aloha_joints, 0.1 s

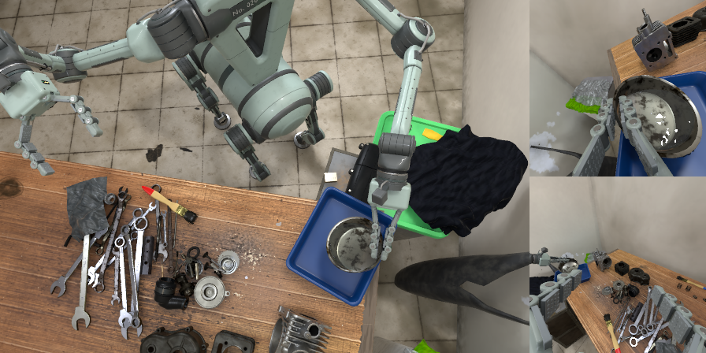R joints 121 130 -58 123 -68 77 12, 297 -522 1095, 94 2 -34, -7 -97 -25, 116. L joints 73 16 -67 76 -126 44 3, 774 -111 849, 64 -59 -49, -74 -64 -20, 8. Torso joints 233. Camera 725 -317 1681, -29 11 -95, 57 82 -8
[1.272, 0.276, -1.162, 1.326, -2.199, 0.769, 0.057, 0.07, 2.113, 2.276, -1.015, 2.147, -1.187, 1.348, 0.206, 1.00, 0.233]

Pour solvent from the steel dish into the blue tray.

[1.273, 0.282, -1.178, 1.366, -2.278, 0.771, 0.083, 0.00, 2.113, 2.277, -1.015, 2.147, -1.187, 1.349, 0.206, 1.00, 0.233]
